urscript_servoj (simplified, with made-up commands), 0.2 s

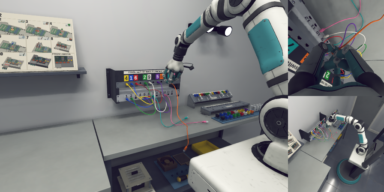R joints 10 26 83 7 53 -113, 717 -95 1134, 32 4 -95, -17 99 -2, 7, tips 0 -2 139, -14 5 115, 6 11 139, -7 18 142, 20 7 90. Torso joints 703. Base. Camera -76 448 1308, 88 -40 -27, -41 -91 2
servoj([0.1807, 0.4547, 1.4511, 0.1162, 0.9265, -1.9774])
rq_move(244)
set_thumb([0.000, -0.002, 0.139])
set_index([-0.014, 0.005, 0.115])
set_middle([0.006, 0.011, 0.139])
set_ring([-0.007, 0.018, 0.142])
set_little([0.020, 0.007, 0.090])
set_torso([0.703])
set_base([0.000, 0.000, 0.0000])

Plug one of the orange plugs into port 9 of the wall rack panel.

servoj([0.1847, 0.5260, 1.3616, 0.1225, 0.9312, -1.9661])
rq_move(255)
set_thumb([0.000, 0.015, 0.122])
set_index([-0.018, 0.006, 0.108])
set_middle([0.002, 0.000, 0.131])
set_ring([-0.007, 0.004, 0.137])
set_little([0.020, 0.007, 0.093])
